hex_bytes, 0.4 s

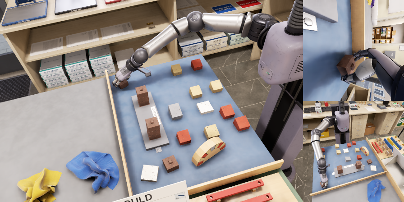R -241 842 936, -30 86 40, -80 0 -60, 58, tips 12 4 104, 20 75 106, 5 74 105, -9 34 56. Base. Camera 868, -7 73 68, 100 10 0

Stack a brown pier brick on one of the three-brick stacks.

81080581D800800800A347F983E8028017B48018007B07F7800800800800800800
